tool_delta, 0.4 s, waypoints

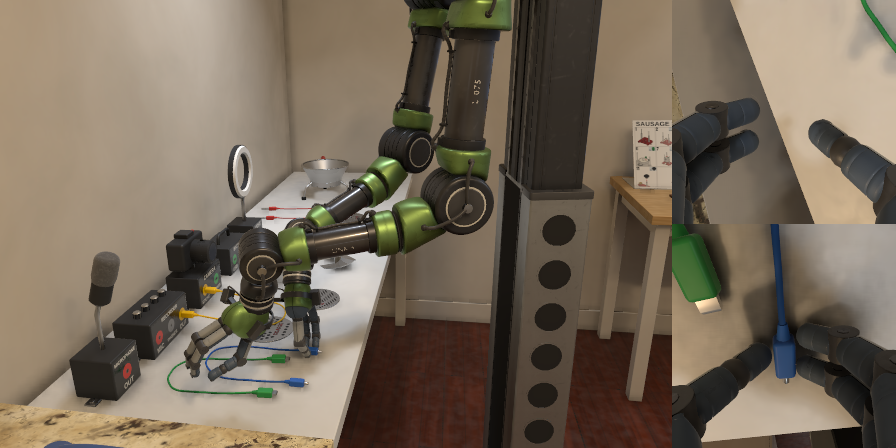R -79 635 1070, 13 99 1, 20 -4 98, 15, tips 0 -17 145, 12 17 146, -12 15 147. L -248 552 863, -67 71 -22, 53 66 53, 31, tips 0 25 146, 12 -24 146, -12 -23 146. Base. Camera 653, -1 32 95, 100 3 0

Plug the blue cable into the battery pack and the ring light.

R501506488498501497485t500504499i500495500m500496500 L500507491496497491501t500500500i500500500m500500500 B500500500
